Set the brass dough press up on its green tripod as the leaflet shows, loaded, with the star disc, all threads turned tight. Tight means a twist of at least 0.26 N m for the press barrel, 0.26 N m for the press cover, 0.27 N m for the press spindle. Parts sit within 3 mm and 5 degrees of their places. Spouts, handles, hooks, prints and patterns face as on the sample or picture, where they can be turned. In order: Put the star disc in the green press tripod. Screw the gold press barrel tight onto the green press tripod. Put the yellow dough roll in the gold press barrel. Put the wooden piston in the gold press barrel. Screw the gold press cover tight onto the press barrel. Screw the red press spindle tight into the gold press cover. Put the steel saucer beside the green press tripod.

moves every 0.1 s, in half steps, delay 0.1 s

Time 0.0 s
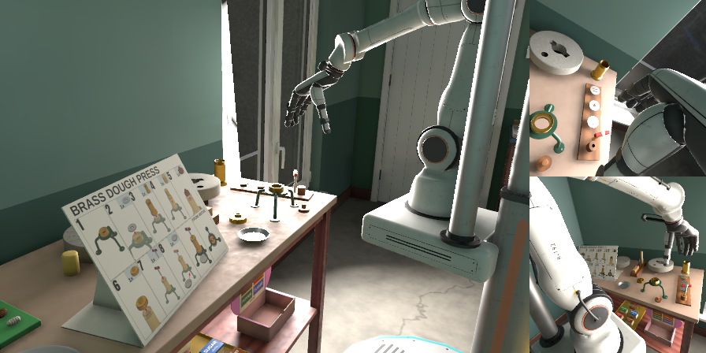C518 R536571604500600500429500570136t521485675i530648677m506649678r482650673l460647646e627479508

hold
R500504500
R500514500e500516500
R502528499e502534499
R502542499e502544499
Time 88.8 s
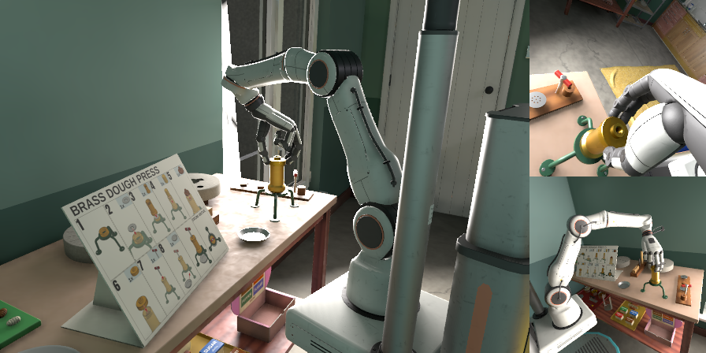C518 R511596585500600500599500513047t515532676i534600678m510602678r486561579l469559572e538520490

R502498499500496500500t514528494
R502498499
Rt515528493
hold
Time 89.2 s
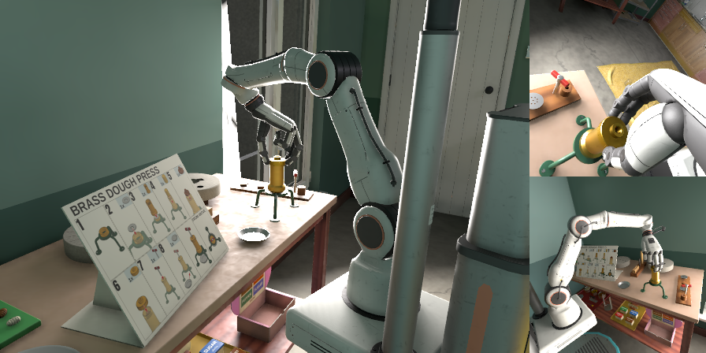C518 R511596585500600500599500513047t517532676i535600678m509601678r486561579l469559572e537521491

hold
R502498499500500500500
Rt514528493
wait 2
R501498502500494500500t512525494i497487497m500487496
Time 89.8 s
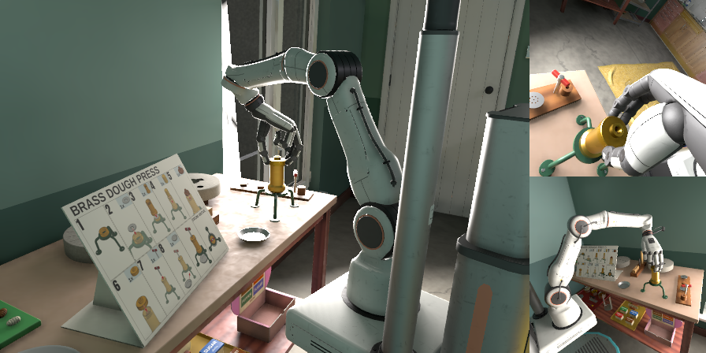C518 R511596585500600500599500514047t518532676i535600678m509600678r486561579l469559572e537520491

R501498502500486500500t506511498i498494499m500494498
R501498502502484499500t499500500i501500500m500501500
R499494503503486501500t498499500i501501500
R499474503t498499500i501501500m500502500
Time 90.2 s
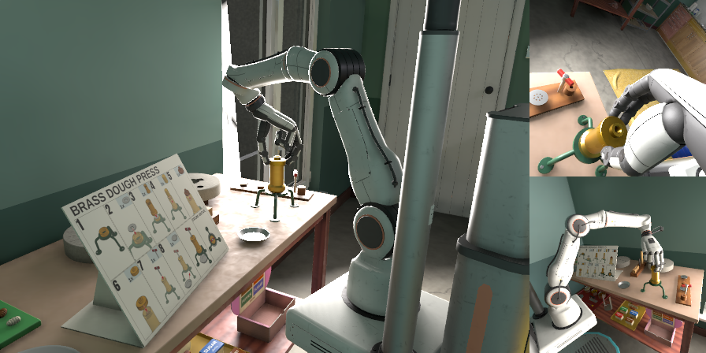C518 R511596585501600500597500522049t520531676i534601678m509601678r486561579l469559572e539519488

R501450502500498500500t500499500i500502500m500502500
R502438499t500497500i500504500m500503500
R502446496t502493500i499507500m500507500r500498506l501498505
R501468497t502494500m500505500r500498505l500498504
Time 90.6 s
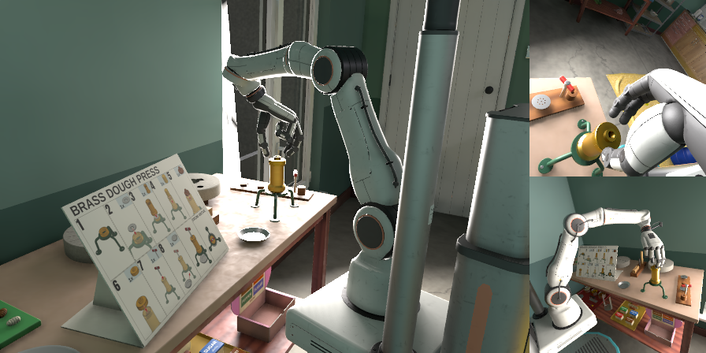C518 R511587585500600500597500525053t518529677i535604678m509604678r486561579l469559572e540518487

R502488499t503496500r500497510l501497508
Rr500499506l500499504
Rt501500500r500500505
R502498499500498500500t501504500i500496500m500497500r500499505l501500505
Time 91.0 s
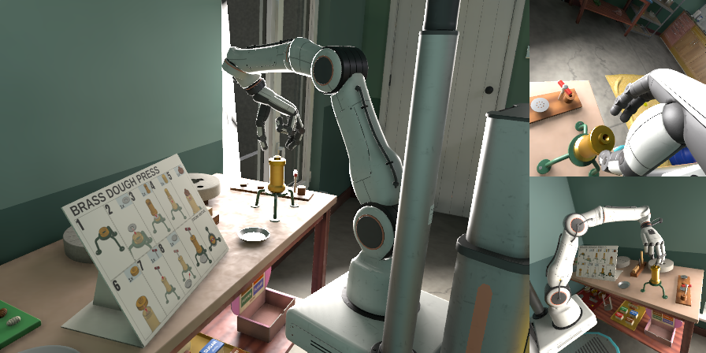C518 R511583585500600500597500525064t521523677i534609678m509609678r486558589l469556579e540518487

R503496505500488500500t500510500i500491500m500491500
R507492510500478500500t500512500i500487500m500488500
R510488515500470500500t500511500i500487500m500487500
R512490521501464502500t500510500i500494500m500494500
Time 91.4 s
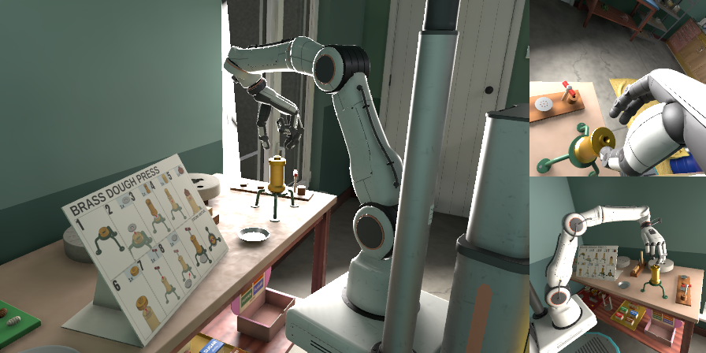C518 R511583587501600500594499534048t521531677i534601678m509601678r486557593l470556584e541517486

R513490523501462502500t500503500i500494500m500494500
R513492523501462502500t500503500
R513492523503462501500i499497499m500498499
R516494523503462501500t501508498i499495498m500496498r500501498l500500498
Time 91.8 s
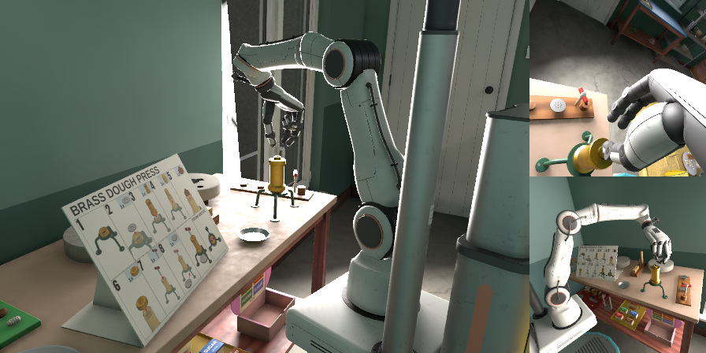C518 R514581591500600499581500558032t521539677i534592678m509592678r486557593l470556584e546514481

R515496522503462501500t500501500i500499500m500499500r499500500l500500501
R513498523503462501500t500501500i500501500m500500501
R512500521501462502500i500503501
R513502520501462502500r500500501
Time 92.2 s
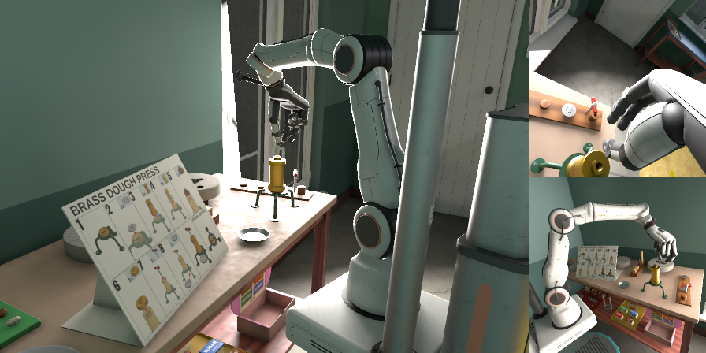C518 R516581597500600499561500579026t522542676i534590678m509590678r486557593l470556584e550512478

R513506520503462501500
R513506520503462501500
R512510518501462502500
R511510519501462502500
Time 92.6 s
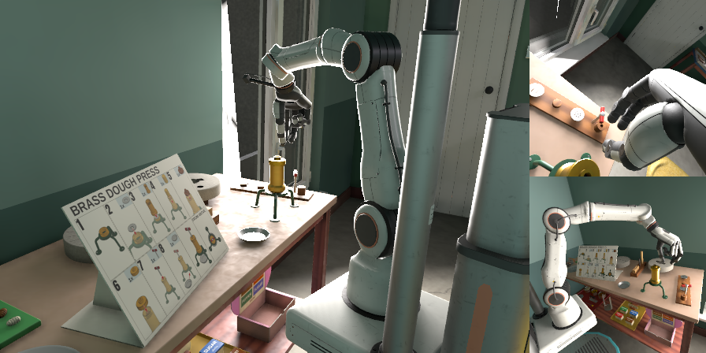C518 R519582601501600499536501593028t522542676i533592678m509591678r486557594l470556585e554510475

R511512519504460502500
R511512517504462502500
R512514514501462502500
R510516515501462502500
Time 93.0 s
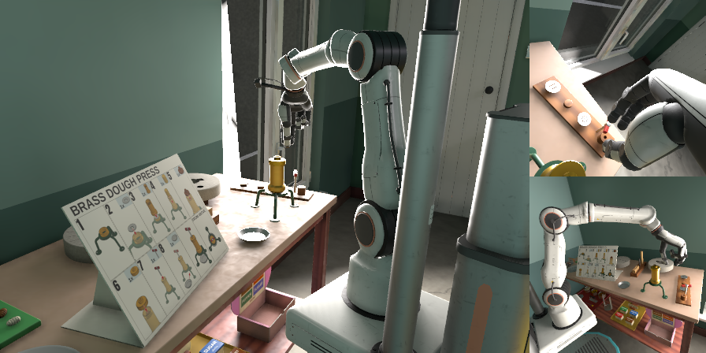C518 R521585606501600500508500600028t522542676i533592678m509591678r486557594l470556585e557510475

R511518517501462502500
R510516515501462502500
R508516516501462502500
R508518516501462502500
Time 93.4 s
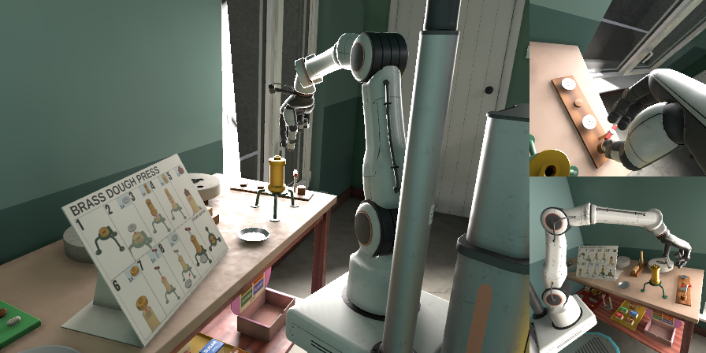C518 R522589609501600499479501598028t522542676i533592678m509591678r486557594l470556585e558511479

R510520515499462503500
R510520515499462503500
R507520514501462502500
R507520514501462502500
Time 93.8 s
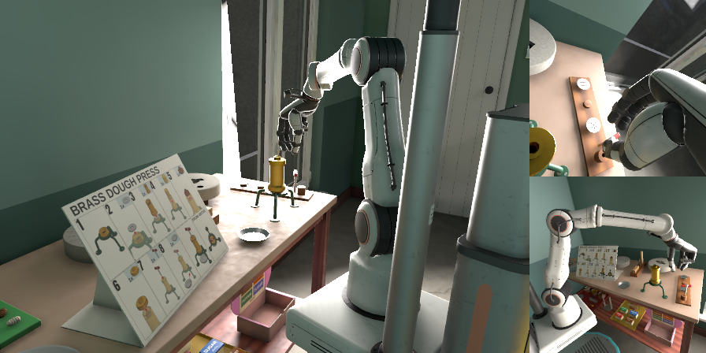C518 R524594613501600499452501588028t522542676i533592678m509591678r486557594l470556585e560513486

R510520515499462503500
R510518515499462503500
R510518515499462503500
R507518514500462500500
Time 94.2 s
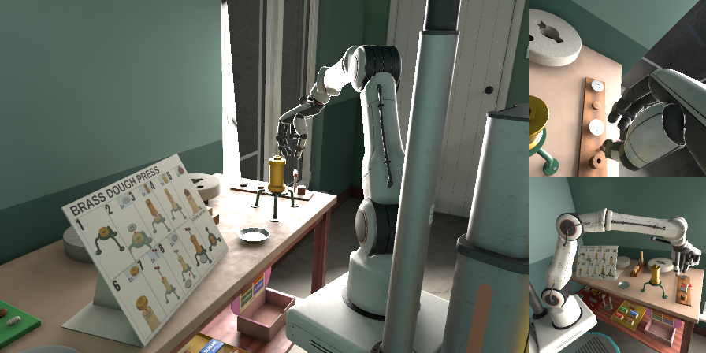C518 R526598616500600500429500570028t522542676i533592678m509591678r486557594l470556585e561518495

R510518515500462500500
R508516516498462501500
R511516517498462501500
R510518515500462500500
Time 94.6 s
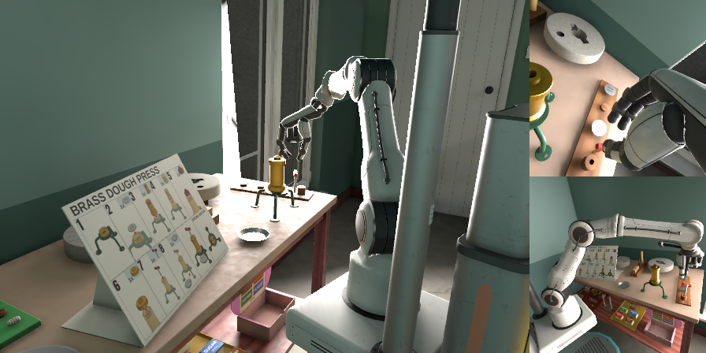C518 R527602620500600500411500546028t522542676i533592678m509591678r486557594l470556585e563526507

R510518515500462500500
R510518515498464501500
R508516512498468501500
R506512508500474500500
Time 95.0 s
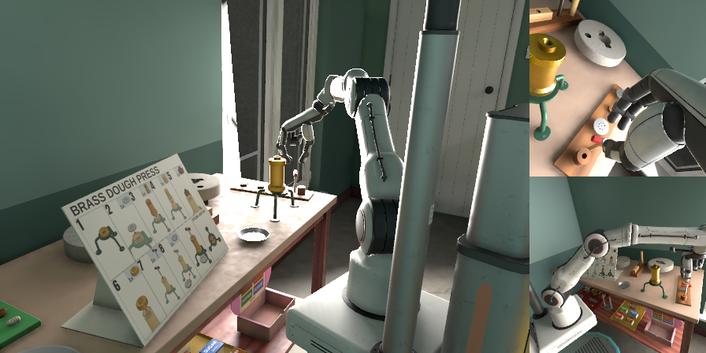C518 R529606624500600500402500519028t522542676i533592678m509591678r486557594l470556585e564538519

R502506503500486500500
hold
hold
hold
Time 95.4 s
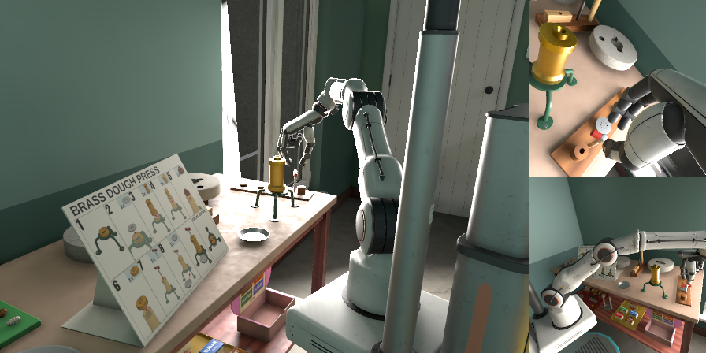C518 R530608625500600499400500507028t522542676i533592678m509591678r486557594l470556585e564546525

hold
hold
R501496497
hold
hold
R499496498
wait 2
